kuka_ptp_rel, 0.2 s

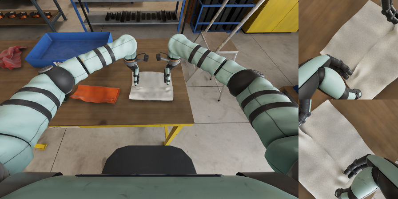R joints 68 30 -56 68 108 -112 83, 507 -98 67, -64 3 -77, 77 3 -64, 34, tips 13 16 104, 17 63 105, 4 63 105. L joints 71 28 -60 68 109 -109 85, 502 71 67, -64 -2 -76, -77 2 64, 34, tips 13 -16 105, 18 -62 105, 3 -62 106. Torso joints 303. Base. Head 0 55. Camera 101 0 556, 52 0 -86, 0 -100 0

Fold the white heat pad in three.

R: PTP_REL {A1 0.09, A2 0.00, A3 0.02, A4 -0.12, A5 0.08, A6 -0.05, A7 -0.06}
L: PTP_REL {A1 0.05, A2 -0.03, A3 0.05, A4 -0.20, A5 0.02, A6 -0.03, A7 -0.15}
L: GRIP(34.0)
